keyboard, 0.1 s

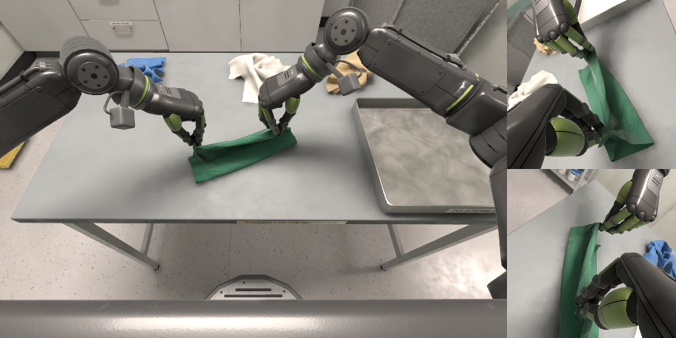R 51 416 368, 1 100 -5, -100 0 -8, 0, tips 15 39 125, 26 47 125, 7 49 126, -10 43 56, -22 42 51. L -131 417 334, 2 100 -6, -90 -1 -43, 0, tips 15 -43 125, 24 -54 127, 6 -47 126, -10 -43 56, -22 -42 51. Base. Head 0 58. Camera 1326, 0 85 53, 100 0 0

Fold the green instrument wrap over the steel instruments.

R> d2 f4 s11 i1 L> d1 f4 s11 i1 q1
